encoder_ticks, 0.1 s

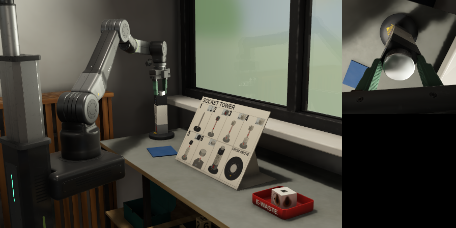R joints -25 58 39 0 83 112, 713 237 239, 0 0 -100, 100 5 0, 56. Torso joints 487. Base. Camera -772 -1286 575, 70 68 -21, 69 -72 -2
1760,2706,2494,2048,2989,3328,56,487,0,0,2048

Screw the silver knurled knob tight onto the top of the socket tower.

1761,2706,2495,2048,2989,3037,56,487,0,0,2048
